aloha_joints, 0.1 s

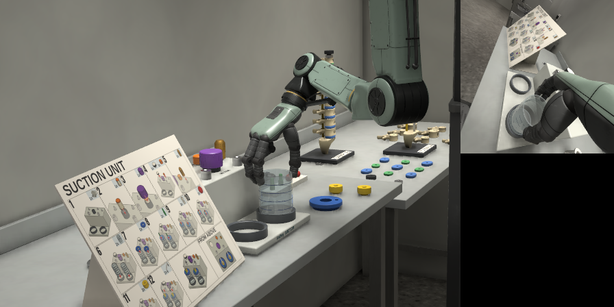R joints 46 -12 113 38 -103 -88, 348 -100 127, 0 1 -100, 64 77 1, 77, tips 20 8 148, 31 105 150, 8 105 150, -13 51 67. Torso joints 819. Base. Camera -186 1564 568, 35 -91 -22, -93 -35 -4
[0.797, -0.214, 1.979, 0.666, -1.793, -1.535, 0.67, 0.020, 0.008, 0.148, 0.031, 0.105, 0.150, 0.008, 0.105, 0.150, -0.013, 0.051, 0.067, 0.819, 0.000, 0.000, 0.000]

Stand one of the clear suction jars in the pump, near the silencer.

[0.792, -0.208, 2.032, 0.675, -1.837, -1.493, 0.78, 0.020, 0.001, 0.148, 0.031, 0.111, 0.150, 0.008, 0.112, 0.150, -0.013, 0.049, 0.073, 0.819, 0.000, 0.000, 0.000]
